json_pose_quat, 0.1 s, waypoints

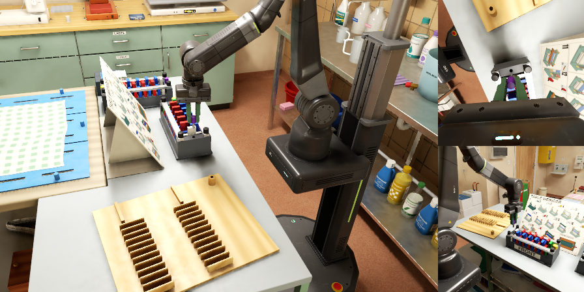R 461 -113 997, 0 0 -100, 99 -15 0, 17. Base. Camera 730 931 1630, -27 -78 -57, -95 31 3
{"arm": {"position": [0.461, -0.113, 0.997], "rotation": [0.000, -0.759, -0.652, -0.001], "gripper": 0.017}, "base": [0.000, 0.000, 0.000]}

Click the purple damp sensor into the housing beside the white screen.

{"arm": {"position": [0.460, -0.113, 0.983], "gripper": 0.000}, "base": [0.000, 0.000, -0.001]}
